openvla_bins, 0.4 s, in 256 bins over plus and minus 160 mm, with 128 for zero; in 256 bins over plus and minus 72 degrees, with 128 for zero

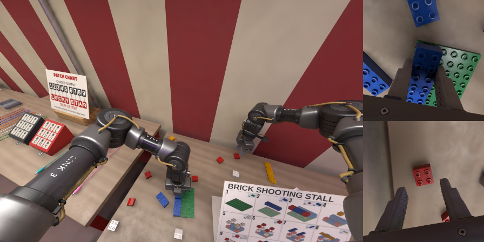R 358 179 739, -1 76 65, -9 65 -76, 46. L -14 350 602, 0 76 65, 100 5 -6, 30. Base. Head -6 40. Camera 688, 0 -76 -65

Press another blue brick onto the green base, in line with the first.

128 128 128 128 128 128 107 128 134 132 128 128 128 0 128 128 128 128 128
